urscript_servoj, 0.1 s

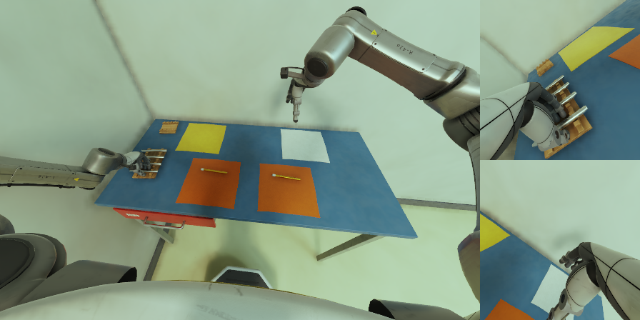R joints 78 52 -53 97 -120 86 -123, 669 -125 465, 0 0 -100, 100 0 0, 104, tips 9 -10 133, 25 112 135, 6 113 135, -11 113 131. L joints 58 88 -112 100 -7 -18 118, 542 519 160, -1 0 -100, -100 -7 1, 23, tips 15 -30 134, 25 -70 135, 7 -70 135, -11 -71 131. Torso joints 850. Base. Head 6 50. Camera 133 10 796, 64 7 -77, 11 -99 0
servoj([1.3570, 0.9101, -0.9327, 1.6932, -2.0883, 1.4965, -2.1413]) # right
rq_move(0) # right
set_thumb([0.009, -0.010, 0.133]) # right
set_index([0.025, 0.112, 0.135]) # right
set_middle([0.006, 0.113, 0.135]) # right
set_ring([-0.011, 0.113, 0.131]) # right
servoj([1.0068, 1.5320, -1.9585, 1.7504, -0.1297, -0.3056, 2.0522]) # left
rq_move(198) # left
set_thumb([0.015, -0.030, 0.134]) # left
set_index([0.025, -0.070, 0.135]) # left
set_middle([0.007, -0.070, 0.135]) # left
set_ring([-0.011, -0.071, 0.131]) # left
set_torso([0.850])
set_base([0.000, 0.000, 0.0000])
set_head([0.1055, 0.8737])

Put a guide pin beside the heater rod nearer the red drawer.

rq_move(197) # left
set_base([0.000, 0.000, 0.0001])
set_head([0.1072, 0.8739])
